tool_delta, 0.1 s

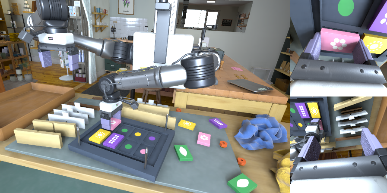R -284 142 581, 0 100 0, -98 0 21, 94. L -122 394 635, 0 100 0, -38 0 -93, 72. Base. Camera 454, 2 39 92, 100 -6 0

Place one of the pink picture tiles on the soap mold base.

R500500500 L500500502500500500491
